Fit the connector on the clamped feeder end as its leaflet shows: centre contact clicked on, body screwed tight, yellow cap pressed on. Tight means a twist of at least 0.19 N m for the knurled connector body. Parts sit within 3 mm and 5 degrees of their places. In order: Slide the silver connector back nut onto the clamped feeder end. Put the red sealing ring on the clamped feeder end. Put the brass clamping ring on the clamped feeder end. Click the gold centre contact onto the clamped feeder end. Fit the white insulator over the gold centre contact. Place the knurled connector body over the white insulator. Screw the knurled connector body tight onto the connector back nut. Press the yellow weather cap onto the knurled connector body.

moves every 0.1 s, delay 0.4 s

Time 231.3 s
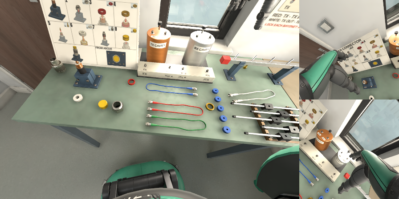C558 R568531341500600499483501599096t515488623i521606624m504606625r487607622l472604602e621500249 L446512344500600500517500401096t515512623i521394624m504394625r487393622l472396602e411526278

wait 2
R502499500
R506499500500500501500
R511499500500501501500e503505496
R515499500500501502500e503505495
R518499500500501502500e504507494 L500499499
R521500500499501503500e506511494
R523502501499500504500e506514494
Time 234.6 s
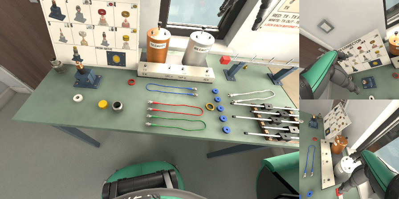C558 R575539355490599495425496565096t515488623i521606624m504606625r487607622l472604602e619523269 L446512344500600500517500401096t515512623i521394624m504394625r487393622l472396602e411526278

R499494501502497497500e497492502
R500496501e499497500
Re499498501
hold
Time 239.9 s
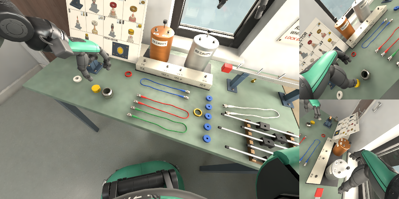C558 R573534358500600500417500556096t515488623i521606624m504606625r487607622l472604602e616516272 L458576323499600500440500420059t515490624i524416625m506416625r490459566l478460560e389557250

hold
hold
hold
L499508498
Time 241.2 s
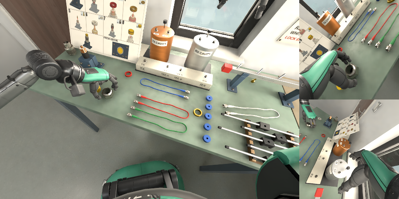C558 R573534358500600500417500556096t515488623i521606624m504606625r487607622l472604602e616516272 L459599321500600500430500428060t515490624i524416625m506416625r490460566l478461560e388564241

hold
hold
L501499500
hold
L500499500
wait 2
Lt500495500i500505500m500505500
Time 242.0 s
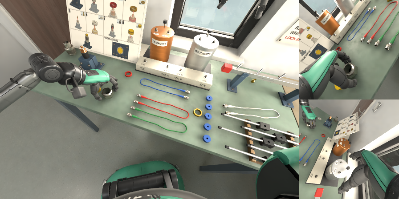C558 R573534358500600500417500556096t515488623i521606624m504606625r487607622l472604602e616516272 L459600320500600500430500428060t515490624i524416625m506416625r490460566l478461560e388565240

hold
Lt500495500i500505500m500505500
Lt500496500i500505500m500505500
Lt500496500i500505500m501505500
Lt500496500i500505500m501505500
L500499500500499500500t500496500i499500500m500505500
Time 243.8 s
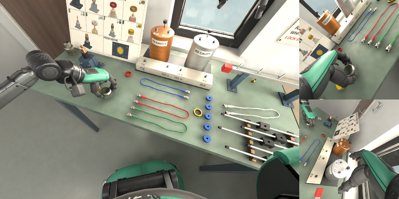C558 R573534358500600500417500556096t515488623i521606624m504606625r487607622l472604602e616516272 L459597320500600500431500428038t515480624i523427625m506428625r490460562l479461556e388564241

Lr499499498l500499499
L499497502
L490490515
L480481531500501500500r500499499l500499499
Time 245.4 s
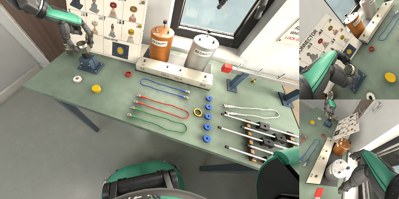C558 R573534358500600500417500557096t515488623i521606624m504606625r487607622l472604602e616516272 L436567356501600500429500430038t515480624i523428625m506428625r490457556l478459551e399549266

hold
hold
L499505497500500500500
L497511495499500499500
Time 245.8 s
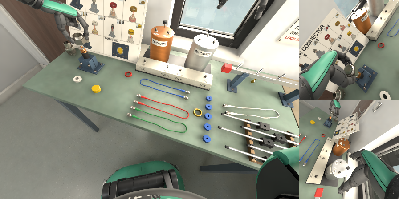C558 R573534358500600500417500556096t515488623i521606624m504606625r487607622l472604602e616516272 L430567366500600500429500430038t515480624i523428625m506428625r490457556l478459551e405544272

L497517496
L499519498
L501519499
L501516499
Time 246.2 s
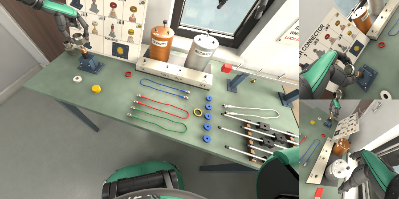C558 R573534358500600500417500556096t515488623i521606624m504606625r487607622l472604602e616516272 L430567366500600500429500430038t515480624i523428625m506428625r490457556l478459551e404545272

L500515500
L500516500
L500516500t500482496i500509498
L500515499
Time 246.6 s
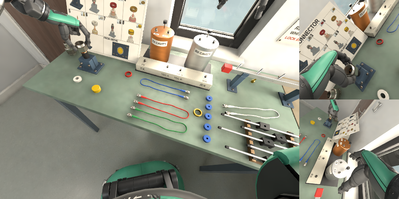C558 R573534358500600500417500556096t515488623i521606624m504606625r487607622l472604602e616516272 L429575365501600499429500429038t515480624i523428625m506428625r490457556l478459551e403549270

L500509499
hold
hold
Lt501486498i499506499m500507498
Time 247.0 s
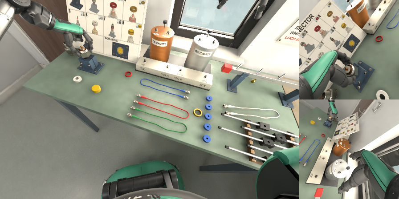C558 R573534358500600500417500556096t515488623i521606624m504606625r487607622l472604602e616516272 L429582365501600499429500429038t515480624i523428625m506428625r490457556l478459551e404552269

L500500500500498500500t500495500i500502500m500502500
Lt500501500i500499500m500499500
L500500499500497500500t500501500i500499500m500499500
L500500499500497500500t500501500i500498500m500498500
L500497499t500502500i500498500m500498500
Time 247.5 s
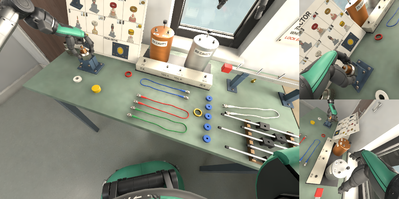C558 R573534358500600500417500556096t515488623i521606624m504606625r487607622l472604602e616516272 L429585365501600499429500429038t514480624i524428625m507428625r490457556l478459551e404553269

L500484500500499500500t501505500i500494500m500494500r500501501l500501501e496491501
L500468500t501508500i500490500m500490500r500501502l500501504
L499455500m500492500r500502506l500501503
L500451499r500501504l501501506
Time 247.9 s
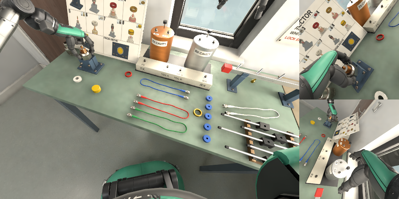C558 R573534358500600500417500556096t515488623i521606624m504606625r487607622l472604602e616516272 L429585365501600499432500427042t514482625i524426625m507426626r490457556l478459551e403553268

L500466499r500503504l501501504
Lr500502503l501501504
L500499500r500501503l500500502
hold
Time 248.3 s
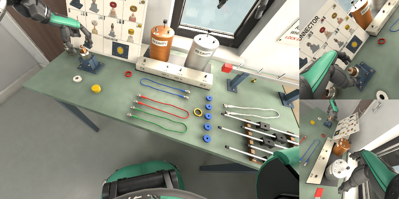C558 R573534358500600500417500556096t515488623i521606624m504606625r487607622l472604602e616516272 L429573365501600500433500426058t515489625i524417625m507417626r490459559l478460554e402548269

hold
Lt500502500i499497500m499505498r500499501
Lt500509501i496490501m498519489r500499501
L500500500t500516500i494485500m499537468r500499501
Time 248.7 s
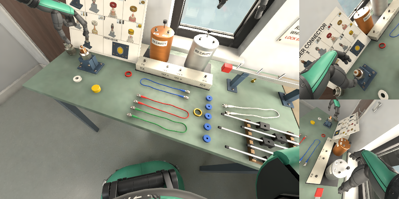C558 R573534358500600500417500556096t515488623i521606624m504606625r487607622l472604602e616516272 L429565364501600499433500426060t515491625i524416625m507416626r490461564l479461559e402544271

Lt500518498i494486499m500533460
Li495489498m502518464r500500501
hold
Lm500501492
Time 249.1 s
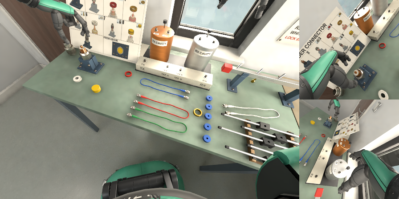C558 R573534358500600500417500556096t515488623i521606624m504606625r487607622l472604602e616516272 L429565364501600499433500426063t515497625i522408626m505430618r490460565l478461559e403544271

Lm500500497
hold
hold
L518508496500494500500t500493502i499502501
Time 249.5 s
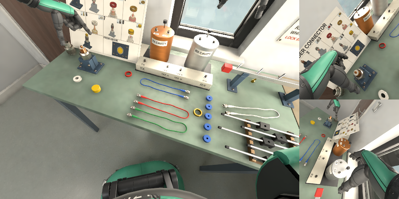C558 R573534358500600500417500556096t515488623i521606624m504606625r487607622l472604602e616516272 L429565364501600499433500426071t515511623i516396624m506456576r490460566l478461559e403544271

L537517492500487500500t500488501i499508501
L547523488500484501500t500485500i500512501
L547521488500484500500t500489496i500513496
L547521489500485500500t500491492i500511491
L547522490500485500500t501489484i501511484
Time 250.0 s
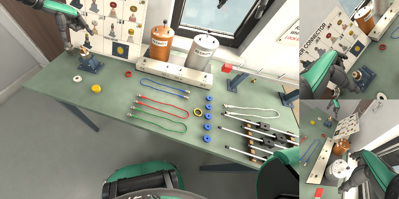C558 R573534358500600500417500556096t515488623i521606624m504606625r487607622l472604602e616516272 L434567364501600499437500423067t515508624i515398625m506456574r490460566l478461559e402546270

L546522489500484500500t501490486i501509486
L546522489500484500500t500495492i501503493e515511505
L546523489500484500500t499499499i499500501
L543524490500485500500t500496499i500503500m500500498r500500499l500500499
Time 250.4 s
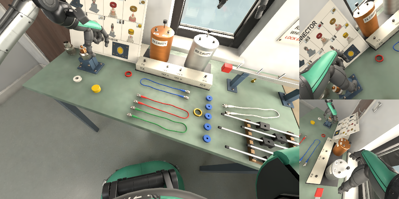C558 R573534358500600500417500556096t515488623i521606624m504606625r487607622l472604602e616516272 L453576359500600500456500410041t515492619i515416619m506456574r490460566l478461559e403554268

L530529493500490500500t500499500i500502499m500500499r499500500l501500500
L516531496500495501500t500496499i501505498m500500498r500500498l501500499
L505521498t500492497i501508496m500500497r500500497l500500497
L501508499t500501499i500498499m500500501r500500501l500500501
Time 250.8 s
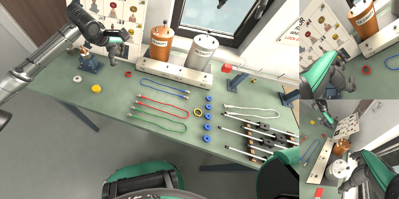C558 R573534358500600500417500556096t515488623i521606624m504606625r487607622l472604602e616516272 L472586355500600500477500403031t516484608i516421610m506456574r490460566l478461559e409559270

Lt500504500r500500502
Lr500500502l500500502
L500501500
L500507499
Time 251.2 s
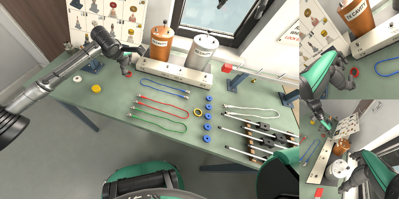C558 R573534358500600500417500556096t515488623i521606624m504606625r487607622l472604602e616516272 L478596353499600500484500401021t516478606i517429606m506456571r490460564l479461557e415564270

L499514497
L499517497
L499516499
L500513500
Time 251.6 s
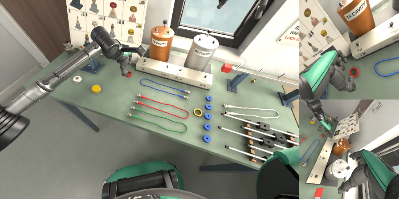C558 R573534358500600500417500556096t515488623i521606624m504606625r487607622l472604602e616516272 L478596353500600500484500401029t516483607i516423607m506456574r490460566l479461559e415564270

L500510500
L500505500
hold
hold
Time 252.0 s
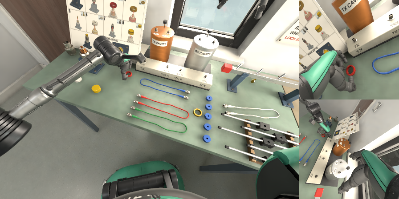C558 R573534358500600500417500556096t515488623i521606624m504606625r487607622l472604602e616516272 L478603353500600500484500401029t516483607i516423607m506456574r490460566l478461559e415567268

Lt500496499i500503500
Lt501494499i501505500
L500500500500499500500
Li501505500
Li500505500
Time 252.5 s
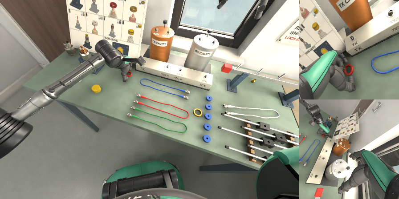C558 R573534358500600500417500556096t515488623i521606624m504606625r487607622l472604602e616516272 L478605353500600500484500401029t516483607i516423607m506456574r490460566l478461559e415568268

Li500505500
Lt500502500i499500500
Lt499500500i500501499
Lt500497499i501503498m500500497r500500497l500500497
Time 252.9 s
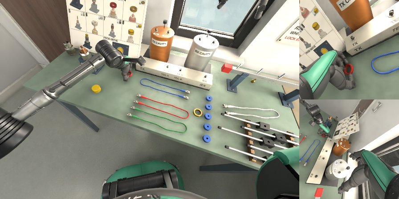C558 R573534358500600500417500556096t515488623i521606624m504606625r487607622l472604602e616516272 L478605353500600500485500401020t517477606i517429607m506456574r490460566l478461559e415568268

L500498499500499500500t500495499i501506498l501500497
L500492499i501506499m500500497r500500497
L500485500500500500500t500496499m500500497r500500497l501499498
L500474500500501500500t501495499i501507498m500500497r500500497l501500498e496488506
L500467500t500495499m500500497r500500497l500500498
